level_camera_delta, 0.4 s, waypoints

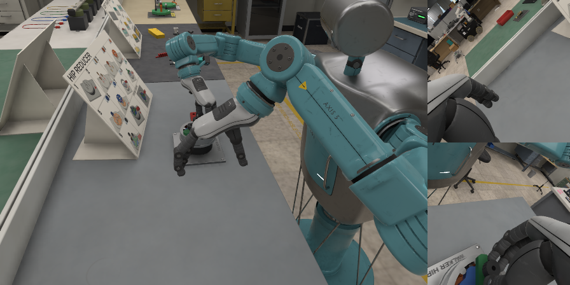R -14 459 736, -1 100 1, 54 1 -84, 15, tips 13 32 124, 24 63 125, 6 61 125. L 9 349 417, -1 100 0, 99 1 17, 96, tips 15 12 123, 21 -106 124, 4 -106 125. Base. Camera 1409, 2 58 81, 100 -3 0

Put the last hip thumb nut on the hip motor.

R502500500499600500485t504510497i499496499m500496499 L500500500 B500500500
